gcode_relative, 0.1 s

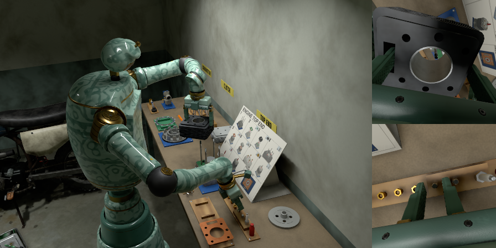R 536 -247 59, 36 10 -93, 28 -96 0, 26. L 396 69 284, 2 -1 -100, 92 -39 2, 106. Base. Camera 380 -1330 976, -3 89 -45, 100 0 -6

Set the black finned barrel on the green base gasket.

T2 G91 G1 X5.2 Y-7.0 Z-0.2 A-0.1 B-0.1 C-6.1 S95.7
